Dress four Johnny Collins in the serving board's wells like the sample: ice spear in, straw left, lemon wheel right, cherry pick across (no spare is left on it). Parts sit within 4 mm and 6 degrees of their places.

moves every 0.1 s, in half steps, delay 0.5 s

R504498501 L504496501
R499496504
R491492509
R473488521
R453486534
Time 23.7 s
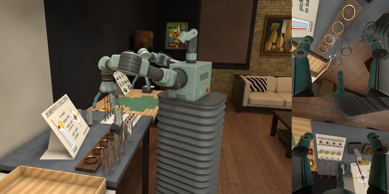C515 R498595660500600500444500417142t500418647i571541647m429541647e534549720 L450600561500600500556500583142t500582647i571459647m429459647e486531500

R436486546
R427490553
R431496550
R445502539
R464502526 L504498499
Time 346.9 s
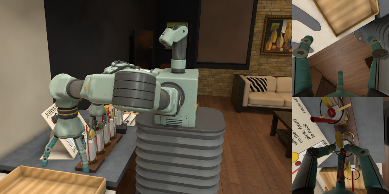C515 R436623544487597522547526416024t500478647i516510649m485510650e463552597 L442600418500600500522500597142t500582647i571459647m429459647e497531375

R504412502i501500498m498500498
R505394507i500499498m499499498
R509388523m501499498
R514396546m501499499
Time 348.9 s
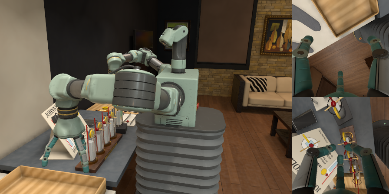C515 R451594601487597522548526416029t500478647i519511647m480511647e508536641 L442600418500600500522500597142t500582647i571459647m429459647e497531375

R542516648
R543536640e576538518
R538564628
R534588613
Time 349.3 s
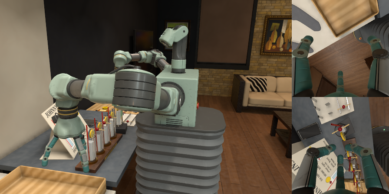C515 R457593624487597522548525416029t500478647i519511647m480511647e527541649 L442600419500600500522500597142t500582647i571459647m429459647e497531375

R528610594
R525626576
R517632555
R514634536
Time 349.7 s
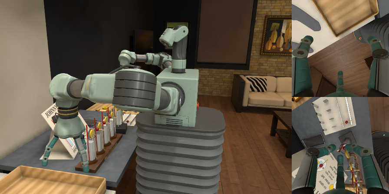C515 R463596646487597522548525416029t500478647i519511647m480511647e540547653 L442600419500600500522500597142t500582647i571459647m429459647e497531375

R510632519
R507630507
R504624501
R502616498e468520498
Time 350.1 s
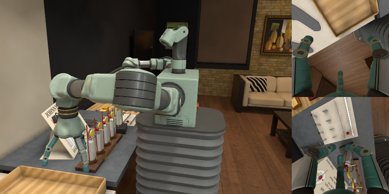C515 R467612660488597522548525416029t500478647i519511647m480511647e545554654 L442600419500600500522500597142t500582647i571459647m429459647e497531375

R502596498
R504572499
R504542499
hold
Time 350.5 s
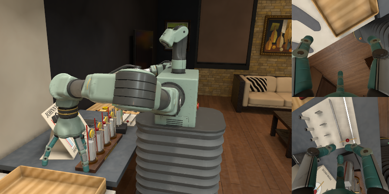C515 R468633664488597522548525416029t500478647i519511647m480511647e544560654 L442600419500600500522500597142t500582647i571459647m429459647e497531375

hold
R502500498
hold
hold
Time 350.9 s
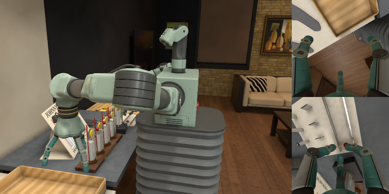C515 R468647664488597522548526416029t500478647i519511647m480511647e540562654 L442600419500600500522500597142t500582647i571459647m429459647e497531375

hold
hold
hold
hold
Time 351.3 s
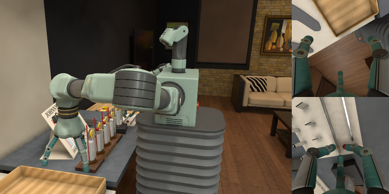C515 R468649664487597522547526416029t500478647i519511647m480511647e540562654 L442600419500600500522500597142t500582647i571459647m429459647e497531375

hold
R500496498
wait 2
R500502498
R500510498
R502522498
R500532498500498500500
R500540498
R502542498
R502536498
R502528498
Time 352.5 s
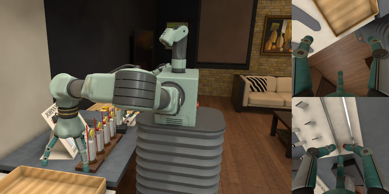C515 R468650663487597522548526416029t500478647i519511647m480511647e539562654 L442600419500600500522500597142t500582647i571459647m429459647e497531375

hold
hold
hold
hold
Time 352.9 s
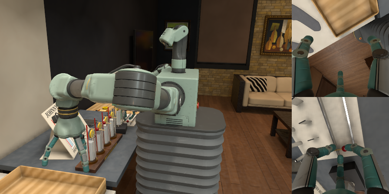C515 R468656663487597522548525416029t500478647i519511647m480511647e537564654 L442600419500600500522500597142t500582647i571459647m429459647e497531375

hold
Ri498498500m503498500
hold
Ri498498500
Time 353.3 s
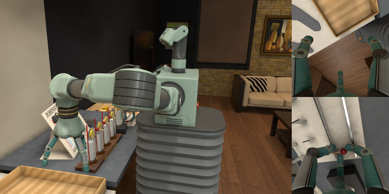C515 R468659663487597522548526416029t500478647i519511647m480511647e536565653 L442600419500600500522500597142t500582647i571459647m429459647e497531375

Ri497499500m503499500
Ri497499500m503499500
Rm503499500
Ri497499500m503498500
hold
Ri497499500m503499500
Rm503499500
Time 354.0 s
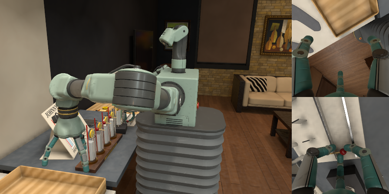C515 R468659663487597522548526416023t500478647i516509647m484509647e536565653 L442600419500600500522500597142t500582647i571459647m429459647e497531375

Ri497500500m503500500
Ri496500500m504500500
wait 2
R502492500
R502480500
R502454500
R502424500
R502392498
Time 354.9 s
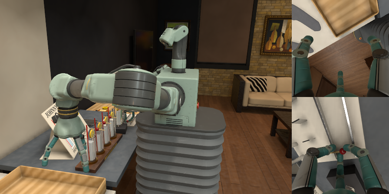C515 R468659663487597522548526416022t500478647i515508649m485508649e536565653 L442600419500600500522500597142t500582647i571459647m429459647e497531375

R502368498
R501352496
R501346496e522462499
R500346488e512462500
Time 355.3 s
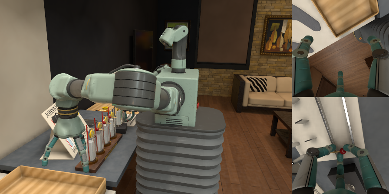C515 R468654663487597522548526416022t500478647i515509649m485509649e538564654 L442600419500600500522500597142t500582647i571459647m429459647e497531375

R497348479e504456497
R493352463e490458497
R489358446e479450493
R485368426e465446491
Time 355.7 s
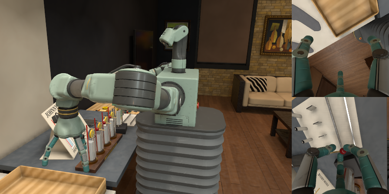C515 R468634663487597522548526416022t500478647i515509649m485509649e544559654 L442600419500600500522500597142t500582647i571459647m429459647e497531375

R479380409e451440488
R475400392
R471418377
R469444367
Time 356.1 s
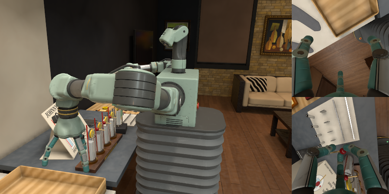C515 R467612659487597522548526416022t500478647i515509649m485509649e545553654 L442600419500600500522500597142t500582647i571459647m429459647e497531375

R468466359
R466486353
R465496350500500500500
R465504348
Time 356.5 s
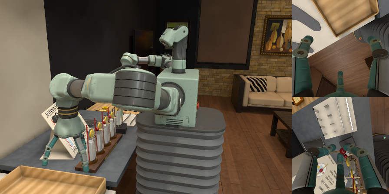C515 R463596645487597522548526416022t500478647i515509649m485509649e538545652 L442600419500600500522500597142t500582647i571459647m429459647e497531375

R465506348
R465508348
R465508348
R467508349
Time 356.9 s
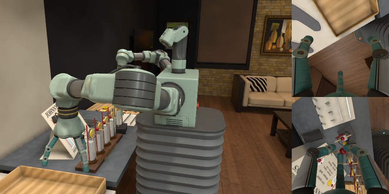C515 R457592623487596523548526416022t500478647i515509649m485509649e524538648 L442600419500600500522500597142t500582647i571459647m429459647e497531375

R467508349e377484408
R467508351
R465508350
R465508350
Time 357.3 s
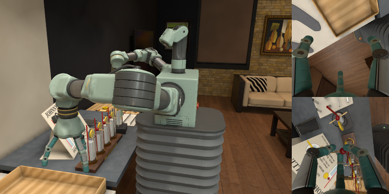C515 R451593601487596523548527416022t500478647i515509649m485509649e506535640 L442600419500600500522500597142t500582647i571459647m429459647e497531375

R467508351
R467506351
R467508351
R467508351
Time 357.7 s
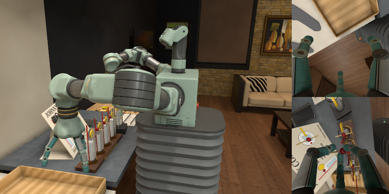C515 R445595578487596523548527416022t500478647i515509649m485509649e488532626 L442600418500600500522500597142t500582647i571459647m429459647e497531375

R467508351
R466508353
R468510357
R471522375
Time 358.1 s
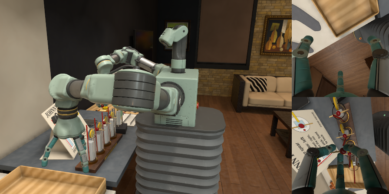C515 R440596556487596523548526416022t500478647i515509649m485509649e473532607 L442600418500600500522500597142t500582647i571459647m429459647e497531375

R478534400
R486540436
R492538465
R500528486
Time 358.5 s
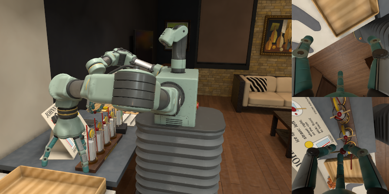C515 R434598533488596523548526416022t500478647i515509649m485509649e463534586 L442600418500600500522500597142t500582647i571459647m429459647e497531375

hold
hold
hold
hold
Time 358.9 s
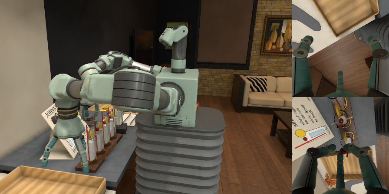C515 R430603520487596523548526416022t500478647i515509649m485509649e460538574 L442600418500600500522500597142t500582647i571459647m429459647e497531375

hold
hold
hold
R502498502500502500500
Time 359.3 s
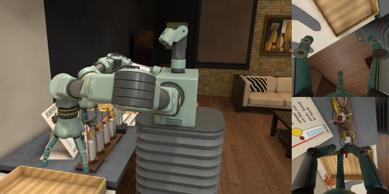C515 R430605520487597523548526416022t500478647i515509649m485509649e459539573 L442600419500600500522500597142t500582647i571459647m429459647e497531375

hold
hold
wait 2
R504496502
R503496504
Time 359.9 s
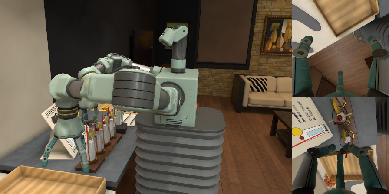C515 R430605520487597523548526416022t500478647i515509649m485509649e459539573 L442600418500600500522500597142t500582647i571459647m429459647e497531375

R505496505
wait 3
R502502502500498500500
R500508502
R500524502500496500500
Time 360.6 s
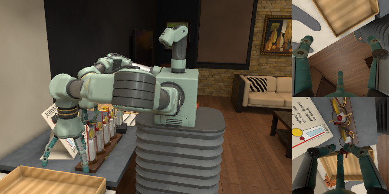C515 R430605520487596523547526416022t500478647i515509649m485509649e459539573 L442600418500600500522500597142t500582647i571459647m429459647e497531375

R500538502
R502552500
R504560499
R506558499
R506554499
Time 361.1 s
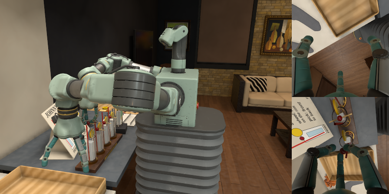C515 R430606520487596523548526416022t500478647i515509649m485509649e459540573 L442600418500600500522500597142t500582647i571459647m429459647e497531375

R506544499
R506536501
R504528501
R504518502
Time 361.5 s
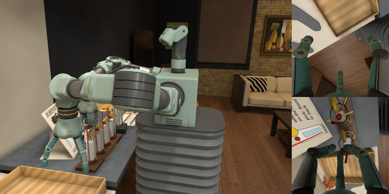C515 R430614520487597523549526417022t500478647i515509649m485509649e458546573 L442600418500600500522500597142t500582647i571459647m429459647e497531375

R502510502
hold
hold
hold
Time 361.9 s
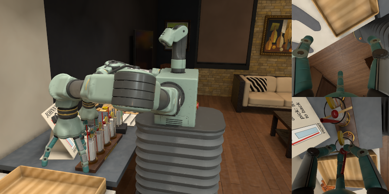C515 R431621519487597523549526417022t500478647i515509649m485509649e457550573 L442600418500600500522500597142t500582647i571459647m429459647e497531375

R504498501
hold
hold
hold
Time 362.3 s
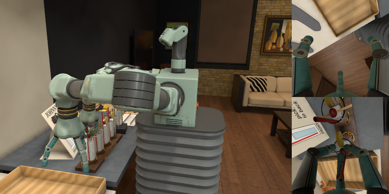C515 R430623519487596523549526417022t500478647i515509649m485509649e457552573 L442600418500600500522500597142t500582647i571459647m429459647e497531375

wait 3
R502498500500498500500i498500499m502500499
Ri499500500m501500500
Rt500498500i501501500m499501500
R504496502500500500500t500497500i503502500m497502500
R504490502t500495500i504502500m496502500
R504480502t500492500i509505499m491505499
R504462502t500487500i513507498m487508498
R504444502t500491500i510506498m490506498
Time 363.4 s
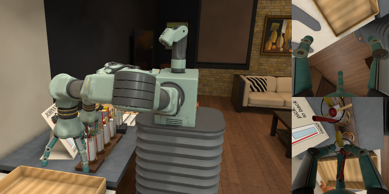C515 R430623519487596523550526417023t500478647i516509649m484509649e457552572 L442600418500600500522500597142t500582647i571459647m429459647e497531375

R502420502t500497500
R504402501t500502500i502501499m498501499
R516390498
R533386494
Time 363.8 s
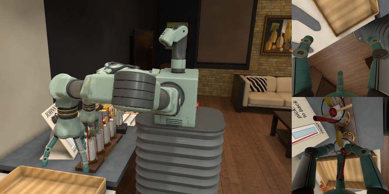C515 R431622519487597523550526417036t500471647i521512649m479512649e457550573 L442600418500600500522500597142t500582647i571459647m429459647e497531375

R562396488
R589410483
R610426478
R614440478
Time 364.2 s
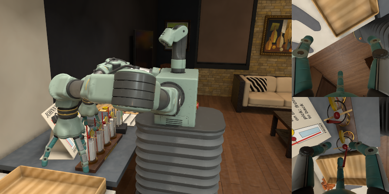C515 R430611519487596523550526417051t500466647i529517647m471517647e459541573 L442600418500600500522500597142t500582647i571459647m429459647e497531375

R599454480
R576468488
R547480492
Re499504494
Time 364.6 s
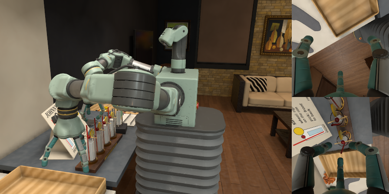C515 R439596517487597523549526417051t500467647i529516647m471517647e462531572 L442600418500600500522500597142t500582647i571459647m429459647e497531375

hold
hold
hold
hold
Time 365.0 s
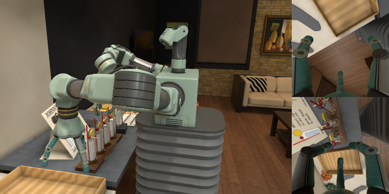C515 R453589514487596523549527417051t500467647i529516647m471517647e463527571 L442600418500600500522500597142t500582647i571459647m429459647e497531375

hold
hold
hold
hold
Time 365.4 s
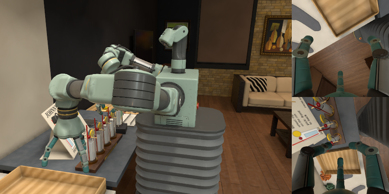C515 R455588514487596523549526417051t500467647i529516647m471517647e463528570 L442600418500600500522500597142t500582647i571459647m429459647e497531375

hold
hold
hold
hold
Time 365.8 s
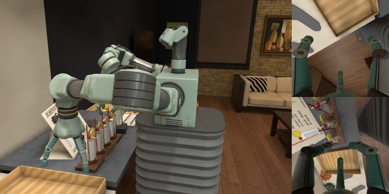C515 R455588513487596523549526417051t500467647i529516647m471517647e463528570 L442600418500600500522500597142t500582647i571459647m429459647e497531375

hold
hold
hold
hold
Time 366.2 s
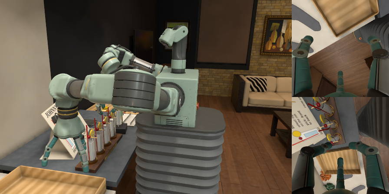C515 R455588513487596523550526417051t500467647i529516647m471517647e463528570 L442600418500600500522500597142t500582647i571459647m429459647e497531375

done
